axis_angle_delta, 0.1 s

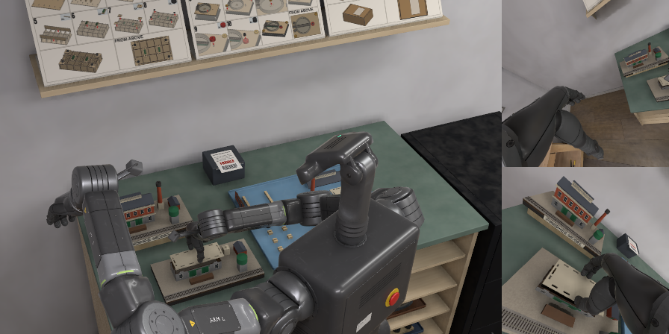R 511 -6 79, 2 -1 -100, 92 -39 2, 43, tips 14 19 124, 24 75 125, 7 78 126, -10 43 56, -21 40 53. L 382 396 501, 0 0 -100, -100 0 0, 96, tips 15 12 123, 21 -106 124, 4 -106 125, -13 -107 122, -28 -104 102. Base. Camera -587 888 1454, 56 -57 -60, -71 -71 1

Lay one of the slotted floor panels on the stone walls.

right position: -0.1 0.0 -0.4; rotation: 0.77 -0.57 0.29 0.1; gripper: 2.8; thumb: 0.2 1.3 -0.2; index: -0.1 -0.4 -0.1; middle: 0.0 -0.7 -0.2; ring: 0.0 0.0 -0.1; little: 0.0 0.1 0.0
left position: 0.0 0.0 0.0; rotation: 0.74 -0.66 0.12 0.1
